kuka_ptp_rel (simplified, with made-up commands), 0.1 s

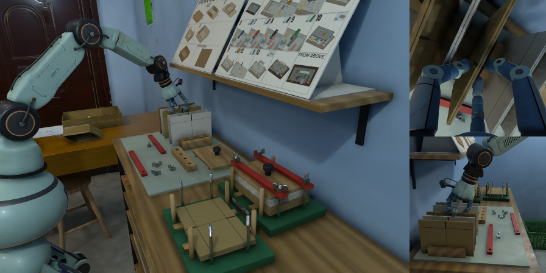R joints -5 34 78 -16 39 125, 661 18 138, 37 -14 -92, -33 -94 1, 24, tips 0 -20 147, 17 10 147, -17 10 146. Torso joints 268. Base. Camera -191 -1073 513, 64 69 -35, 72 -69 -4

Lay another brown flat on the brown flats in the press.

PTP_REL {A1 0.00, A2 -0.05, A3 0.08, A4 -0.02, A5 -0.03, A6 0.02}
GRIP(13.0)
